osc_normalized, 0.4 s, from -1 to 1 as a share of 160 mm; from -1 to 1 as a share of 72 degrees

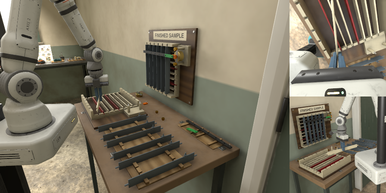R 267 247 101, 0 0 -100, 99 13 0, 4. Base. Camera 493 -622 423, 1 94 -34, 100 -2 -3

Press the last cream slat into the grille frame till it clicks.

[-0.310, 0.448, -0.033, 0.000, 0.004, 0.185, 0.99, 0.000, 0.000, 0.000]
